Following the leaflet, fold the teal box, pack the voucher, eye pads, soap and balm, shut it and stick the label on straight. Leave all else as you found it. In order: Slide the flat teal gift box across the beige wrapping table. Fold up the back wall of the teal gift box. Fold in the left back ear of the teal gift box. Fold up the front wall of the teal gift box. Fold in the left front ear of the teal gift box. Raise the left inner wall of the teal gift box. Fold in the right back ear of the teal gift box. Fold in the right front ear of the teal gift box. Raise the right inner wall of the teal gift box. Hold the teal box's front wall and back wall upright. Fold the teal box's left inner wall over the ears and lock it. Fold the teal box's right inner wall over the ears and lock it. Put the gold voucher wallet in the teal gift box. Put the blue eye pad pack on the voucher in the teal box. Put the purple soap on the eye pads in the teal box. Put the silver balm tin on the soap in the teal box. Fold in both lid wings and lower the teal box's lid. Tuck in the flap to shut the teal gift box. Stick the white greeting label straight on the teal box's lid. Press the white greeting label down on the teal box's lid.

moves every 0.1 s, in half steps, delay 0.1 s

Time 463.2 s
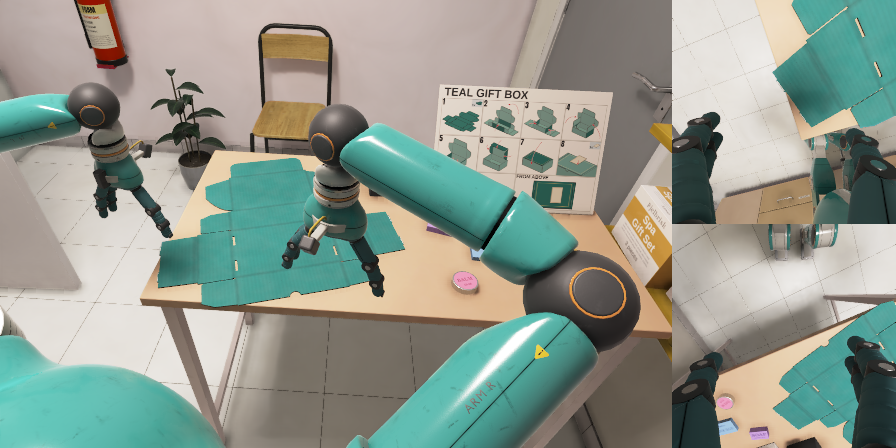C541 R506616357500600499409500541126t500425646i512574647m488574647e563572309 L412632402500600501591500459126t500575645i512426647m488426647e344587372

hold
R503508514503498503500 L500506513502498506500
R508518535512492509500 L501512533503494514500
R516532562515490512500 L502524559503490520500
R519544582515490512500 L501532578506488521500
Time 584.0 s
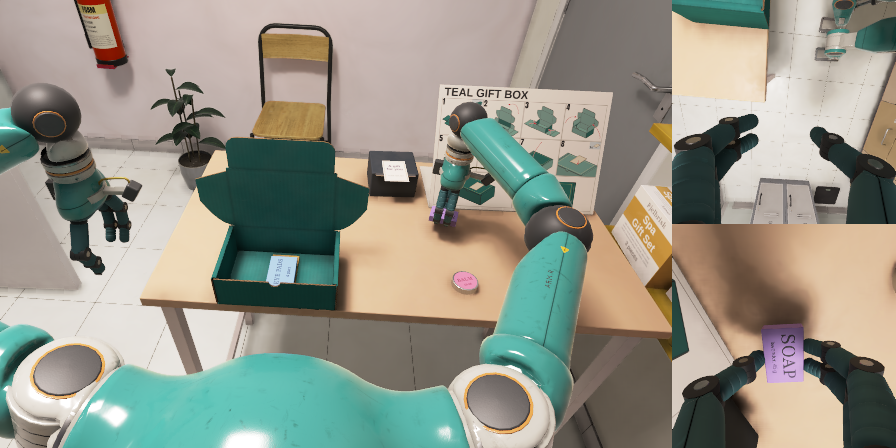C541 R570647435499600498463498407037t500473646i512527647m488527646e594601365 L417618367500600500499500400054t500536646i512465647m488465647e361587325

R448450436502532502500e537476473
R434462424502528504500e535480473 Le502502504
R426472420500524504500e527484477
R424478420498524504500
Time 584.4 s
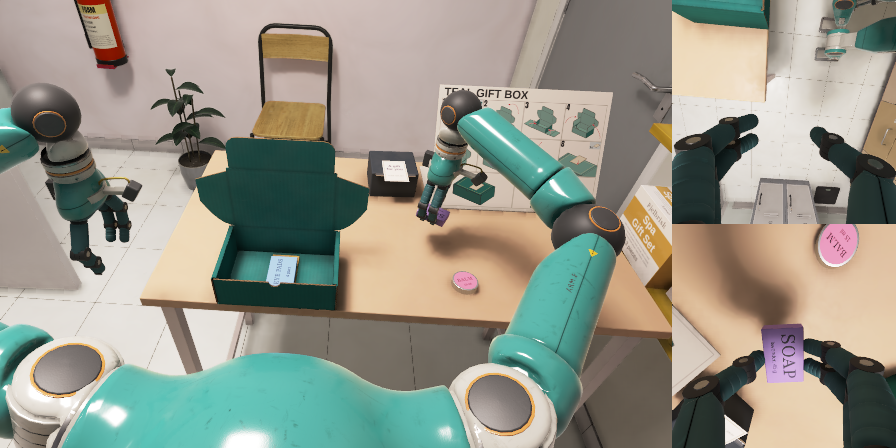C541 R557638420497600501444499417037t500473646i512527647m488527646e601597359 L417618367500600500499500400054t500536646i512465647m488465647e361587325

R420478422498524504500
R418482424498526504500
R414484430498530502500
R410484435496534500500e467480519
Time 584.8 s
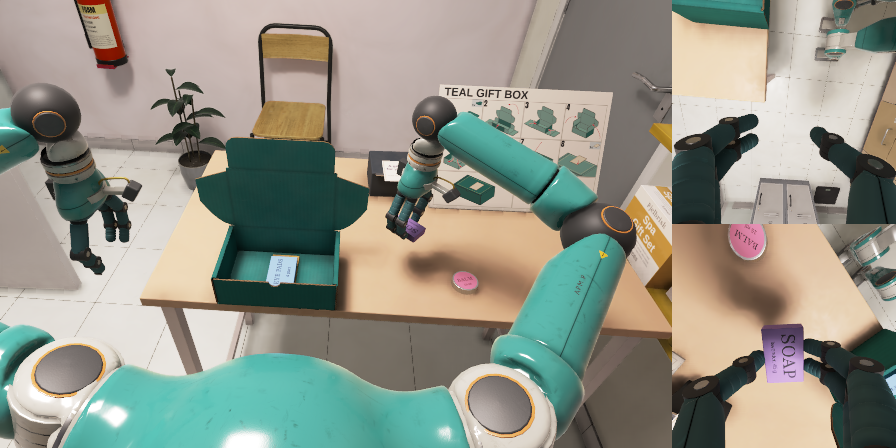C541 R540634403496600501429498430037t500473646i512527647m488527646e600595359 L417618367500600500500500400054t500536646i512465647m488465647e361587325

R406484443496542498500e453476527
R399486453496548498500e437476534
R395488465496554496500
R393492475496556496500
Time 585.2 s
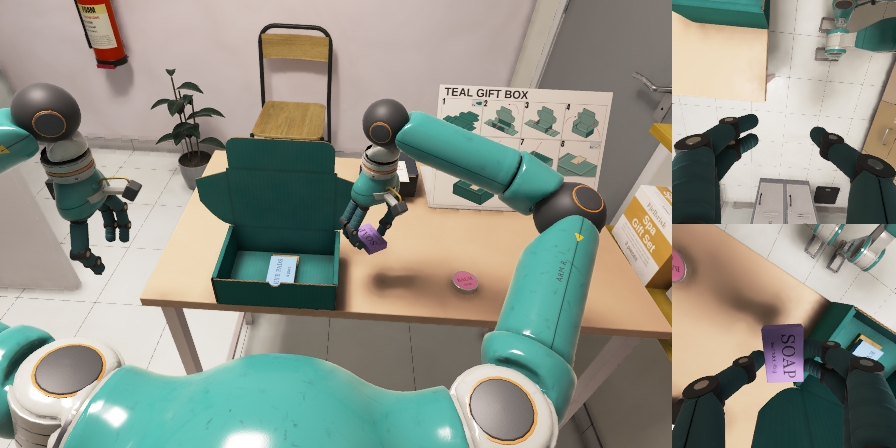C541 R518631393499600500409499458037t500473646i512527647m488527646e587589366 L417618367500600500499500400054t500536646i512465647m488465647e361587325

R388496483496552496500
R388500491498546498500e399482527
R392504495502538500500e407484517
R400508497504530502500e414488512
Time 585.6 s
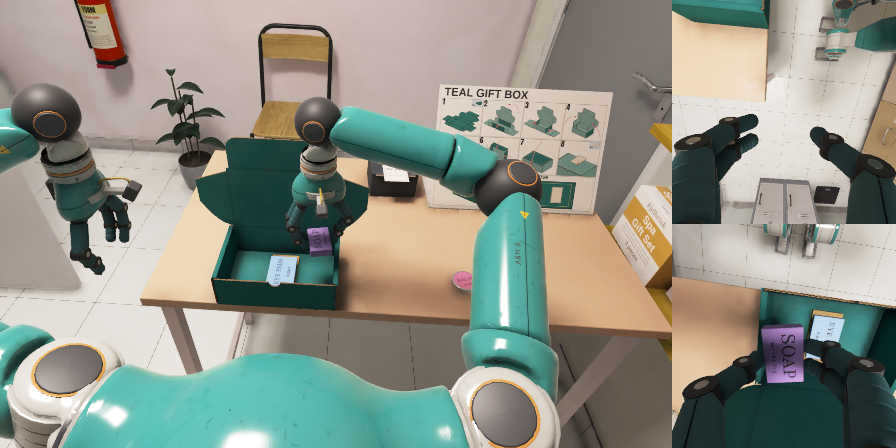C541 R494631390502600498400501492037t500473646i512527647m488527646e565586373 L417618367500600500500500400054t500536646i512465647m488465647e361587325

R418510500504520502500
R438508500504514504500
R468506501
hold
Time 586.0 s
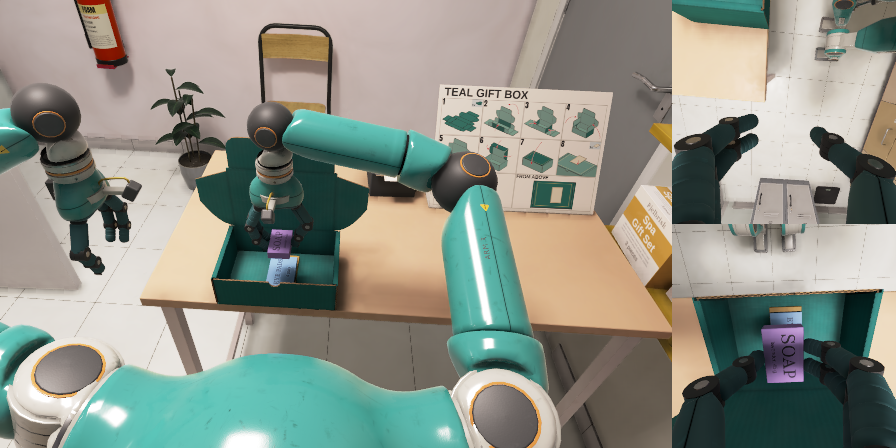C541 R481633390500600500400500503037t500473646i512527647m488527646e553585374 L417618367500600500499500400054t500536646i512465647m488465647e361587325

hold
hold
R500520506500500502500
R500542512
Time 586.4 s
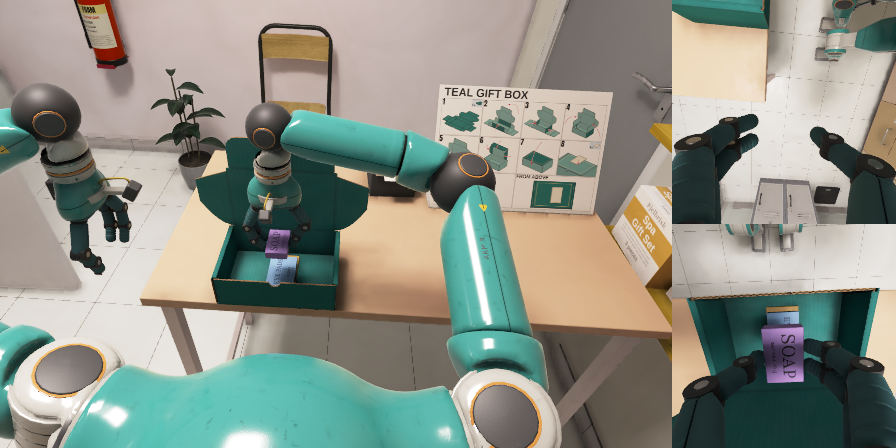C541 R481634390499600500400499503037t500473646i512527647m488527646e554587374 L417618367500600500499500400054t500536646i512465647m488465647e361587325

R502558512500500502500
R502562508
R502556504
R500544502
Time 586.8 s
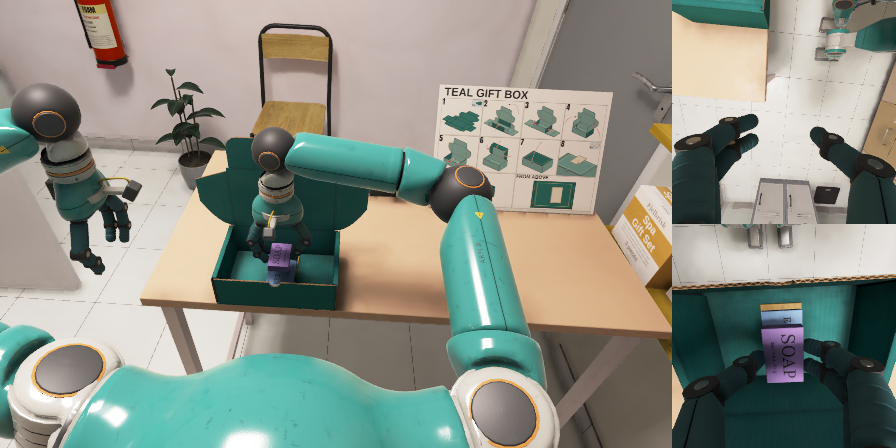C541 R481647392498600500400498503037t500473646i512527647m488527646e555594376 L417618367500600500499500400054t500536646i512465647m488465647e361587325

R500534500
R500526500t500504499i500497500m500498500e502508502
R500514500t500501500i500499500m500499500
Rt500499500i500501500m500501500
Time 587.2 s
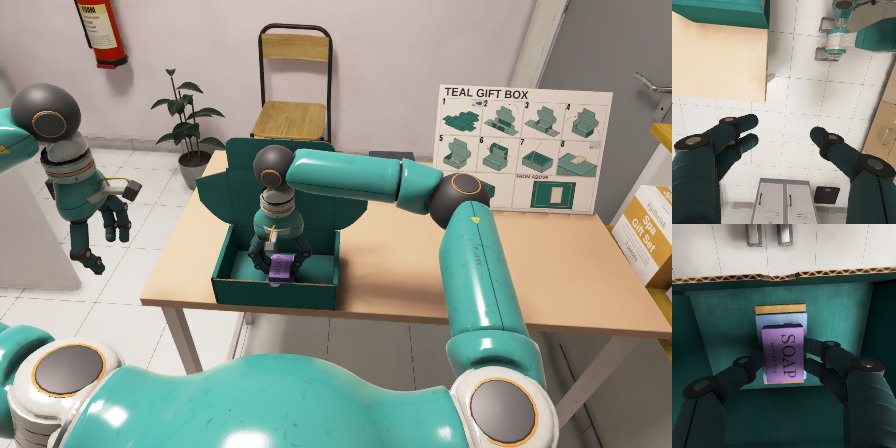C541 R481652392499600500400499503038t500473646i512527647m488527647e555596376 L417618367500600500499500400054t500536646i512465647m488465647e361587325

R500498500t500498500i500502500m500502500
R500496500t500497500i500503500m500503500
Rt500496500i500504500m500504500
Rt500492500i500507500m500507500
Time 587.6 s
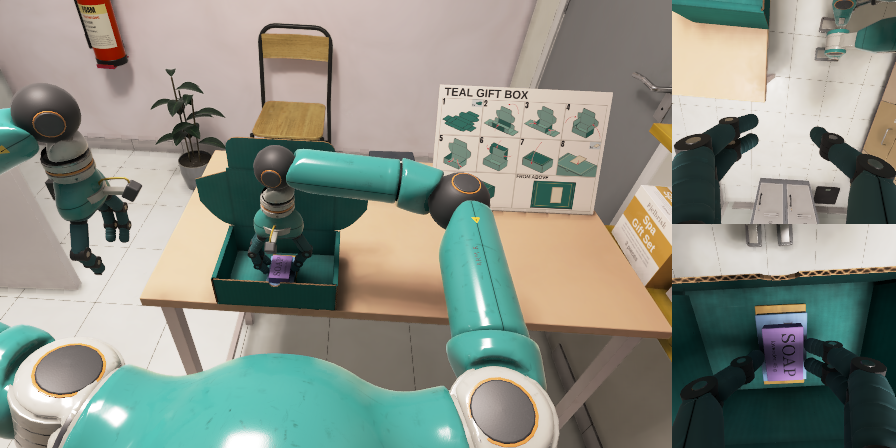C541 R481652392498600500400498503044t500469646i512530647m488530647e555596376 L417618367500600500499500400054t500536646i512465647m488465647e361587325

hold
Ri500505500
hold
R500496500
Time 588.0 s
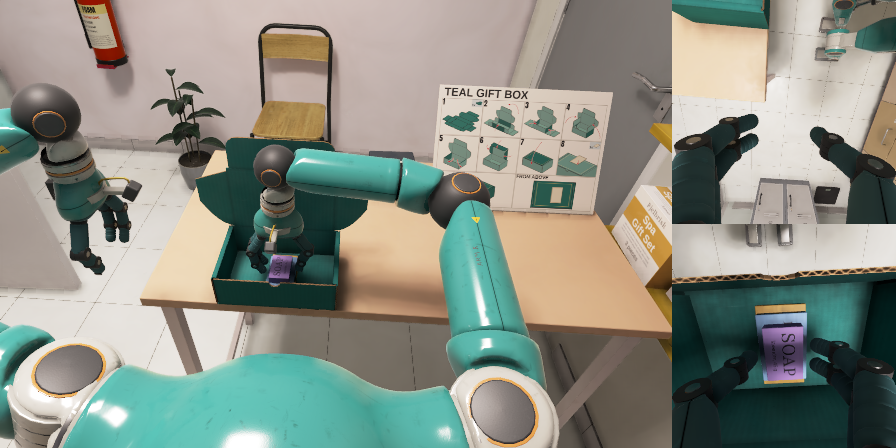C541 R481652392498600500400498503056t500463646i512536647m488535647e555596376 L417618367500600500499500400054t500536646i512465647m488465647e361587325

R500474500m500501500
R506450500t500496500i500504500m500504500
R538444497m500505500
R572448492
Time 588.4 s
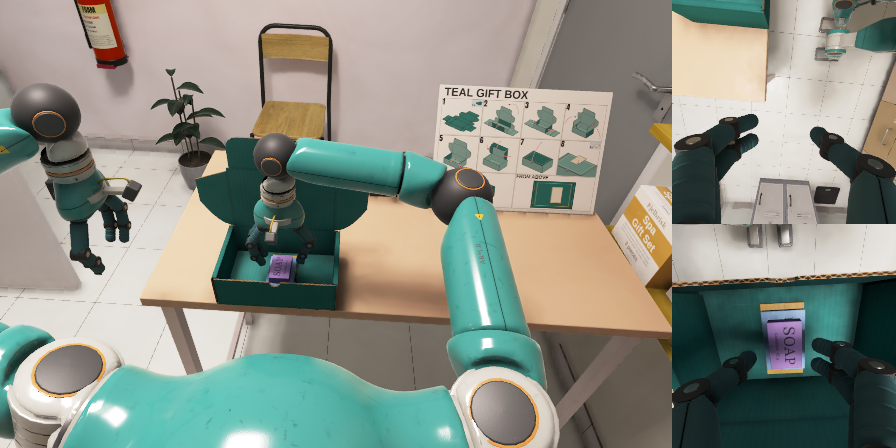C541 R484643392498600500400498503061t500460646i512539647m488538647e558592375 L417618367500600500499500400054t500536646i512465647m488465647e361587325

R596456493e589478481
R602464493e597480473
R604470493t500499500e593486469
R604476491e589492465
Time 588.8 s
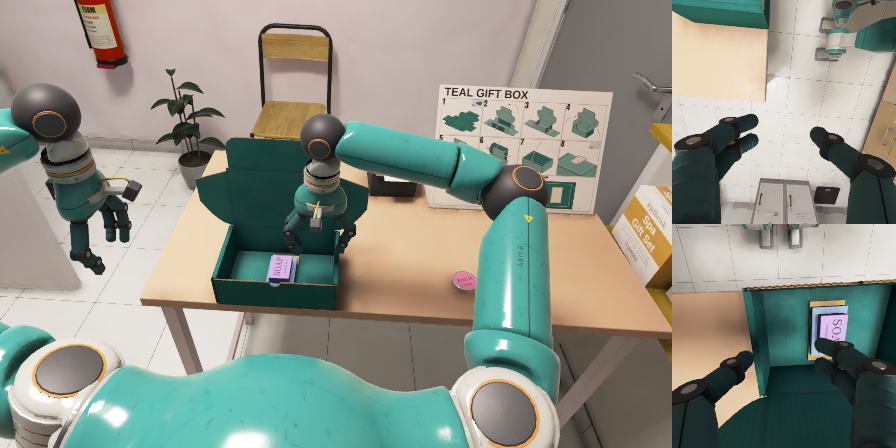C541 R505635391498600501400498503064t500459646i512540647m488540647e578588370 L417618367500600500499500400054t500536646i512465647m488465647e361587325

R608488493e591502459
R608496495e589506453
R608504497e584508448
R608512497500502498500e580512444
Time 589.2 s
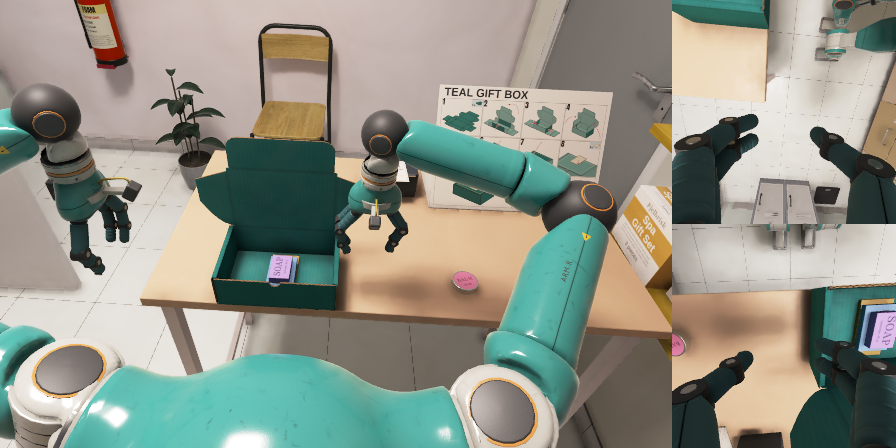C541 R529634390498600501400498503065t500459646i512540647m488540647e598589359 L417618367500600500500500400054t500536646i512465647m488465647e361587325

R608518499e574512440
R606520503e568508436
R606522505
R606522505
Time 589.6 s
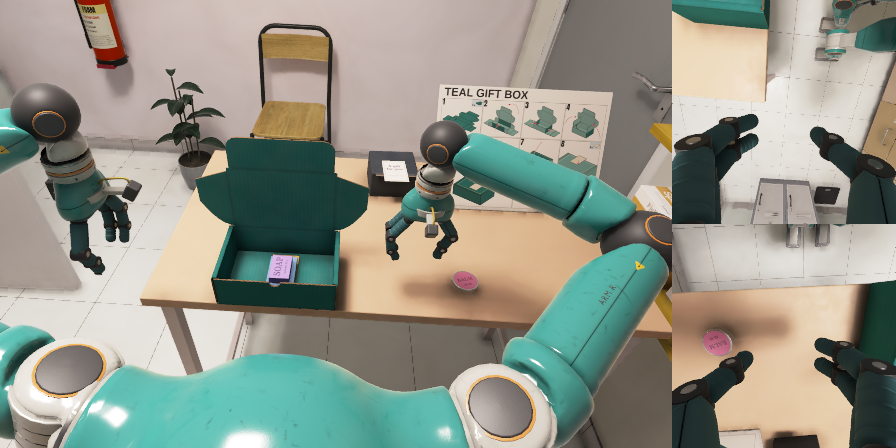C541 R552638390498600501400498504065t500459646i512540647m488540647e613591345 L417618367500600500499500400054t500536646i512465647m488465647e361587325

R604522505498500500500
R596520505
R578520504
R558518504
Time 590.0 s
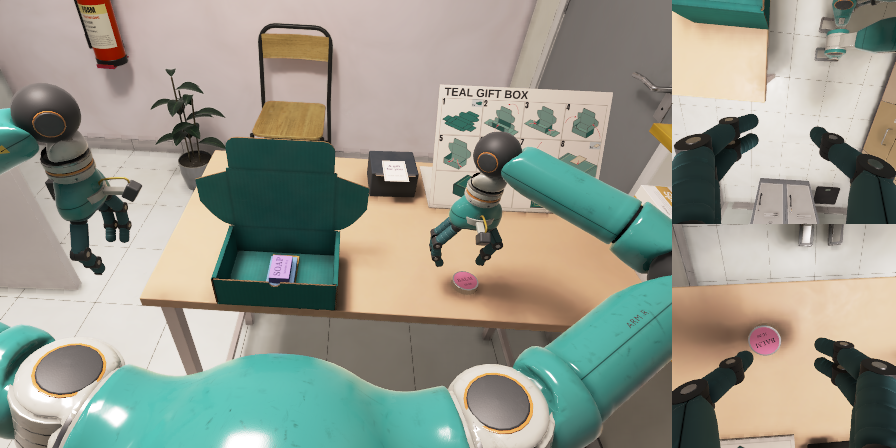C541 R573642391498600500400498504065t500459646i512540647m488540647e622593333 L417618367500600500499500400054t500536646i512465647m488465647e361587325

R532510503
hold
hold
hold
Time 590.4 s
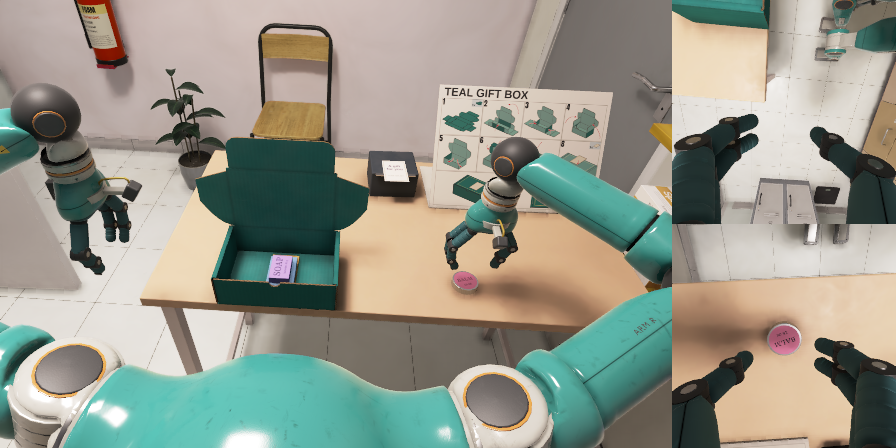C541 R577644392498600500400498504065t500459646i512540647m488540647e623594331 L417618367500600500500500400054t500536646i512465647m488465647e361587325

hold
R500528506
R500556510
R500566508
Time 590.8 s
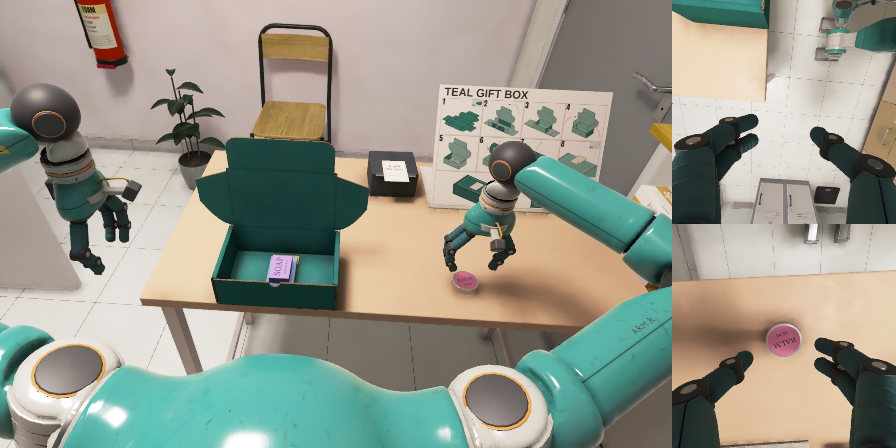C541 R577650393498600500400498504065t500459646i512540647m488540647e623595332 L417618367500600500499500400054t500536646i512465647m488465647e361587325

R500560504
R500550500e500506502
R498536500
R500518500
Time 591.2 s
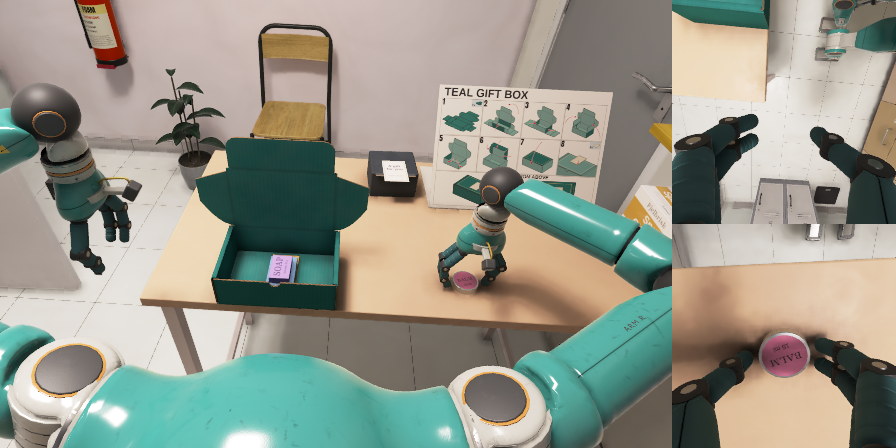C541 R577660393498600500400498504065t500458646i512540647m488540647e623597333 L417618367500600500499500400054t500536646i512465647m488465647e361587325

R500514500i500501500
hold
Ri500502500 L502500502
R502512500
R502506500t500501500
R502500500t500504500i500496500m500496500
R500498500t500505500m500495500
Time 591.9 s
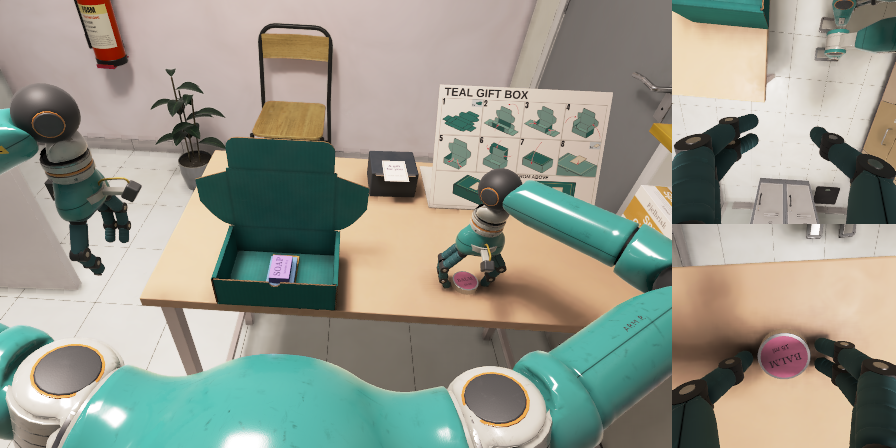C541 R577660393499600500400499504065t500458645i512540646m488540647e623597333 L417618367500600500500500400054t500536646i512465647m488465647e361587325

Rt500505500i500495500
Rt500505500i500495500m500495500
Rt500505500i500495500m500495500
Rt500505500i500495500m500495500
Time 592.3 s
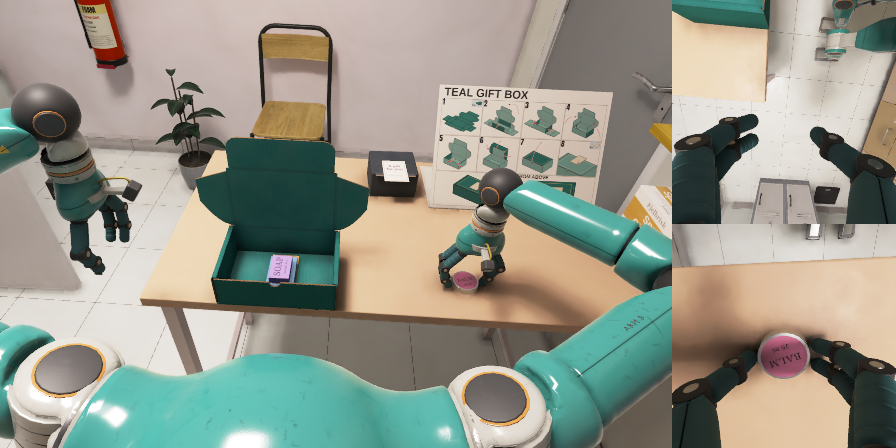C541 R577659393498600500400498504054t500464646i512534646m488535647e623597333 L417618367500600500500500400054t500536646i512465647m488465647e361587325

Rt500505500i500495500m500495500
Rt500501500i500500501m500495500
Ri500501500m500495500
Rt500504499i500497499m500498499
Rt500506499i500496499m500498499
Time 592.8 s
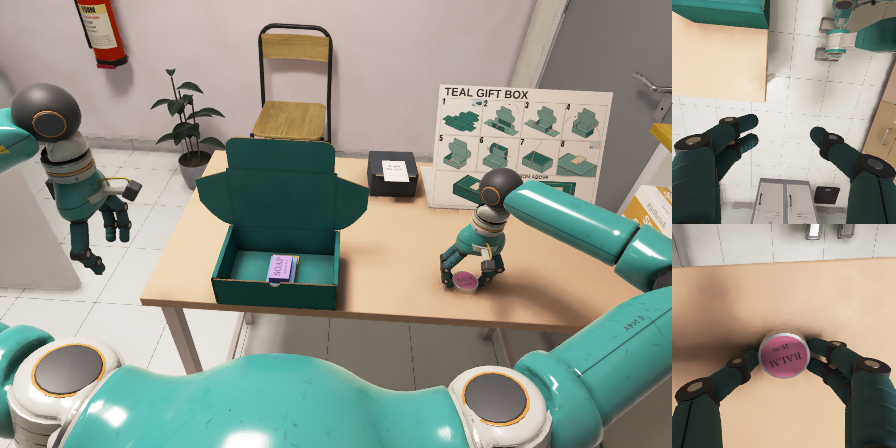C541 R577659393498600500400498504049t500466646i512533647m488530647e623597333 L417618367500600500499500400054t500536646i512465647m488465647e361587325

hold
Rm500497500
hold
hold
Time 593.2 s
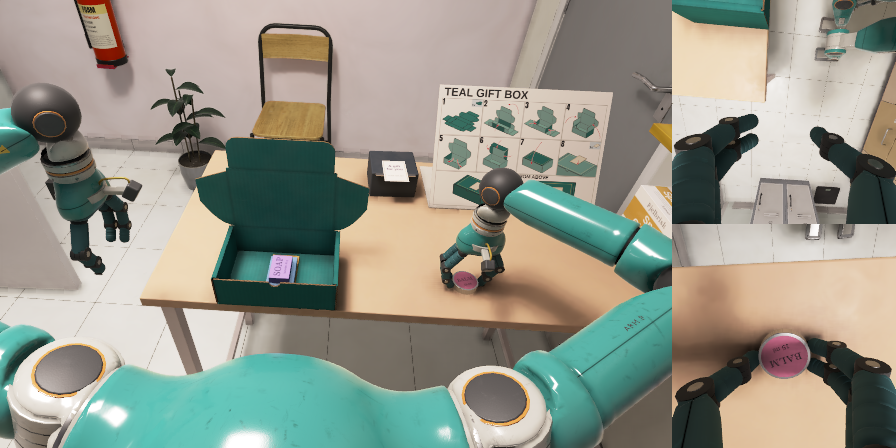C541 R577659393498600500400498504048t500467646i512532646m488531647e623597333 L417618367500600500499500400054t500536646i512465647m488465647e361587325

R500494500
R500482500
R500458500
R494438500
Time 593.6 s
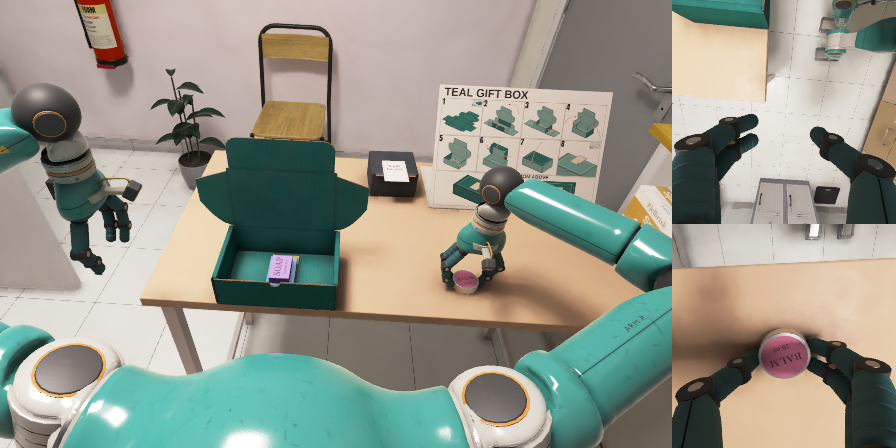C541 R577657393498600500400498504048t500467646i512532646m488531647e623596332 L417618367500600500499500400054t500536646i512465647m488465647e361587325

R468440501
R436452500
R410468499
R396476499e456492563
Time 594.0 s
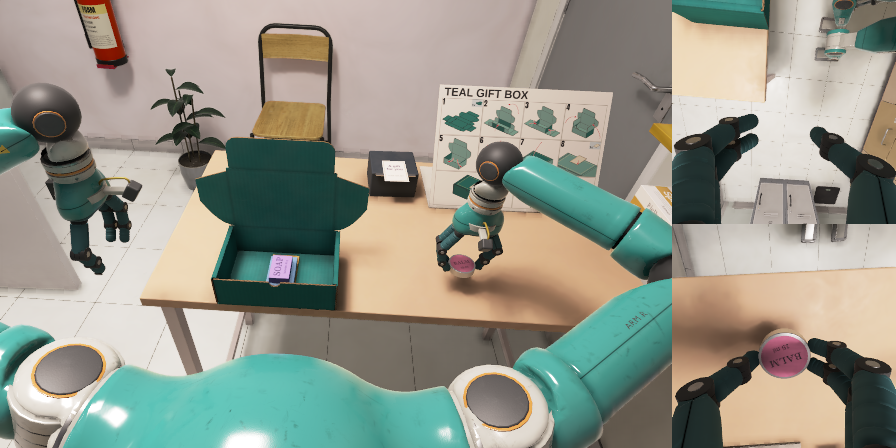C541 R568645393498600500400498504048t500467646i512532646m488531647e618595340 L417618367500600500500500400054t500536646i512465647m488465647e361587325

R392482499e448492567
R392482497e442494566
R392484495500498500500e436492564
R392482495e430486560
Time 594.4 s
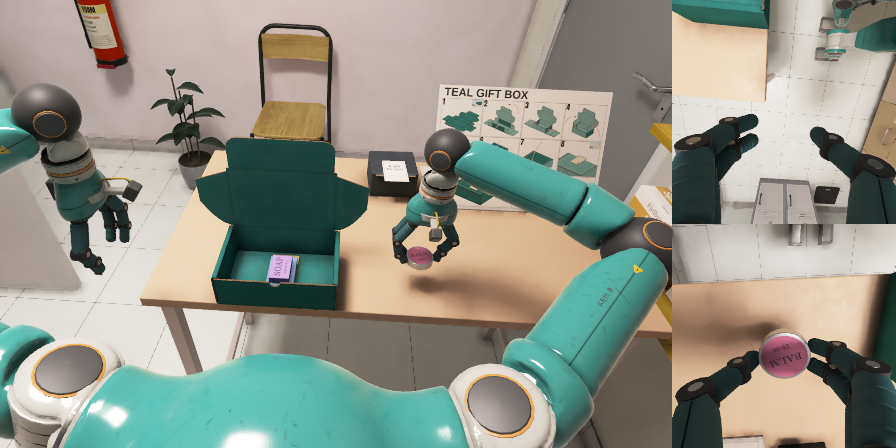C541 R544641392499600500400499504048t500467646i512532646m488531647e606593354 L417618367500600500500500400054t500536646i512465647m488465647e361587325

R392482495502500500500
R392482495
R392482495
R392482495
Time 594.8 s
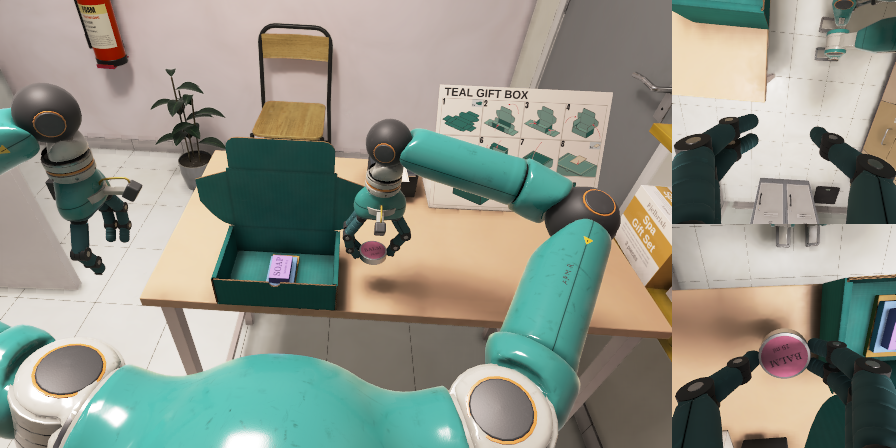C541 R520637391499600501400499503048t500467646i512532646m488531647e588590366 L417618367500600500500500400054t500536646i512465647m488465647e361587325

R392484495e407484535
R392486497e405480527
R394488497e403484521
R400490499500500500500e406490515
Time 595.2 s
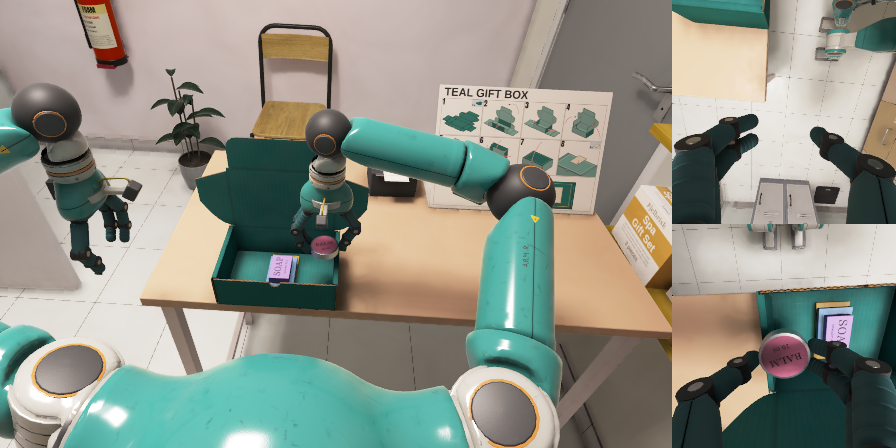C541 R497633390499600501400499503048t500467646i512532646m488531647e567587372 L417618367500600500499500400054t500536646i512465647m488465647e361587325

R420494500e420494510
R440496500500498500500e440496504
R468500501e468498501
R490500502500500500500
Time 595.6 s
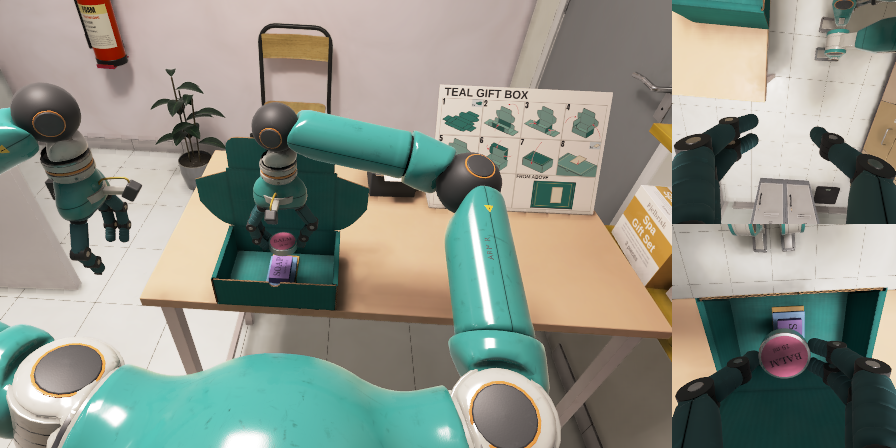C541 R481632390500600500400500503048t500467646i512532646m488531647e553586374 L417618367500600500499500400054t500536646i512465647m488465647e361587325

hold
hold
R504524510500500502500
R503550520500502504500
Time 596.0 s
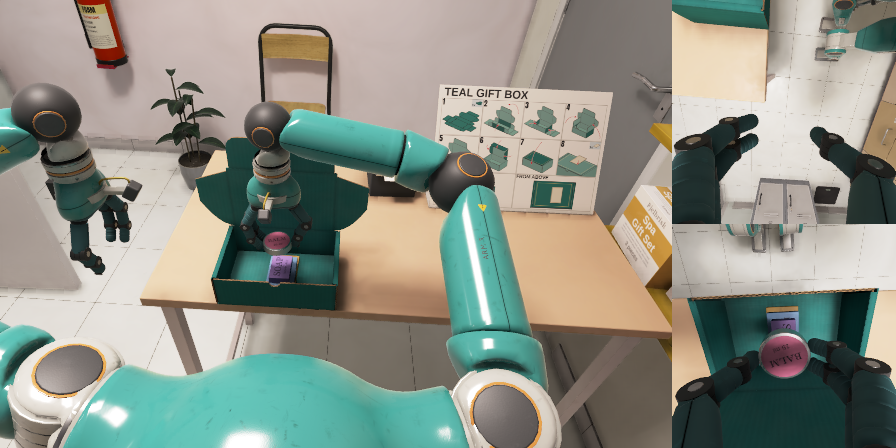C541 R481634391500600500400500503048t500467646i512532646m488531647e554587374 L417618367500600500499500400054t500536646i512465647m488465647e361587325

R503560518
R502556510500500502500
R500546502
R500536500t500504499i500497500m500497499
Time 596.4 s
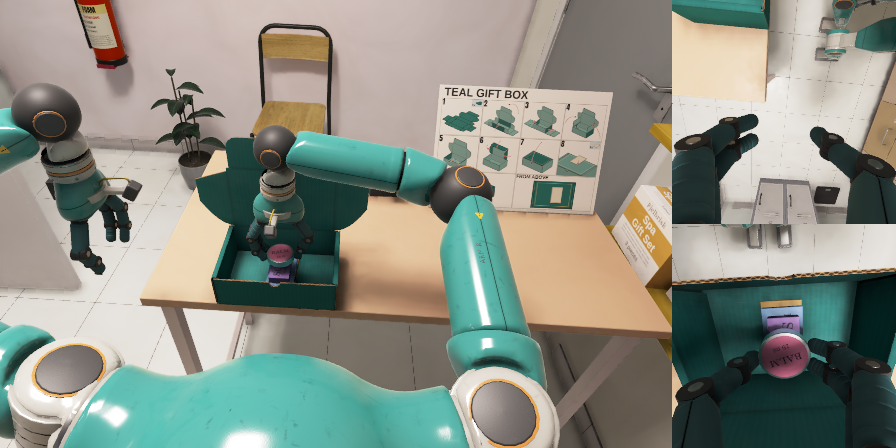C541 R481646393498600500400498504048t500467646i512532646m488531647e555594376 L417618367500600500499500400054t500536646i512465647m488465647e361587325

Rt500501500i500499500m500499500
Rt500499500i500501500m500501500
Rt500498500i500502500m500502500
R500498500t500497500i500504500m500504500
